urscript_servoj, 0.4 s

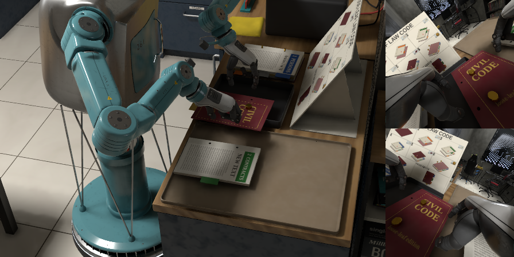R joints 70 54 -85 137 26 -71 98, 426 -123 62, 1 33 -94, 100 -4 0, 37, tips 16 11 125, 16 82 126, 6 44 74. L joints 84 33 -96 129 33 -85 100, 434 59 61, -1 -13 -99, -100 3 0, 37, tips 17 -11 125, 15 -83 125, 6 -44 74. Torso joints 256. Base. Camera 806 -1446 1143, -27 73 -63, 95 30 -5
servoj([1.2210, 0.9479, -1.4875, 2.3932, 0.4612, -1.2357, 1.7119]) # right
rq_move(156) # right
set_thumb([0.016, 0.011, 0.125]) # right
set_index([0.016, 0.082, 0.126]) # right
set_middle([0.006, 0.044, 0.074]) # right
servoj([1.4585, 0.5790, -1.6723, 2.2495, 0.5695, -1.4840, 1.7477]) # left
rq_move(157) # left
set_thumb([0.017, -0.011, 0.125]) # left
set_index([0.015, -0.083, 0.125]) # left
set_middle([0.006, -0.044, 0.074]) # left
set_torso([0.256])
set_base([0.000, 0.000, 0.0000])

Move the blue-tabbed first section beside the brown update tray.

servoj([1.2754, 0.6550, -1.4942, 2.2886, 0.4750, -1.4117, 1.7875]) # right
rq_move(157) # right
set_thumb([0.015, 0.011, 0.125]) # right
set_middle([0.006, 0.043, 0.074]) # right
servoj([1.5122, 0.8534, -1.6838, 2.3264, 0.6150, -1.3247, 1.6255]) # left
rq_move(159) # left
set_thumb([0.015, -0.012, 0.125]) # left
set_index([0.015, -0.082, 0.125]) # left
set_middle([0.006, -0.044, 0.075]) # left
set_torso([0.255])
set_base([0.000, 0.000, 0.0001])
